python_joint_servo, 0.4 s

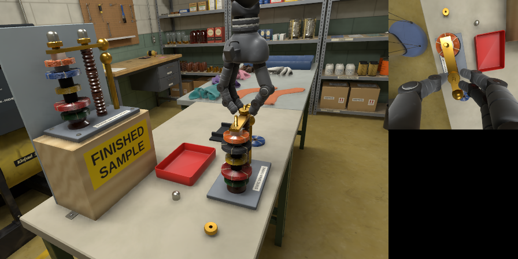R joints -1 120 -2 128 -69 21 168, 493 -561 1100, 0 0 -100, 80 -60 0, 25, tips 0 -24 177, 15 24 178, -15 23 178. Torso joints 704. Base. Camera 560 31 1306, 11 -91 -41, -99 -8 -8
arm.servo_j([-0.017, 2.090, -0.030, 2.232, -1.204, 0.366, 2.937])
arm.gripper.move(0.025)
arm.move_thumb(0.000, -0.024, 0.177)
arm.move_index(0.015, 0.024, 0.178)
arm.move_middle(-0.015, 0.023, 0.178)
torso.move(0.704)
base.move(0.000, 0.000, 0.000)

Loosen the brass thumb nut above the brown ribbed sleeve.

arm.servo_j([-0.019, 2.095, -0.034, 2.231, -1.198, 0.369, 2.802])
arm.gripper.move(0.020)
arm.move_thumb(0.000, -0.023, 0.176)
arm.move_index(0.015, 0.018, 0.178)
arm.move_middle(-0.015, 0.020, 0.178)
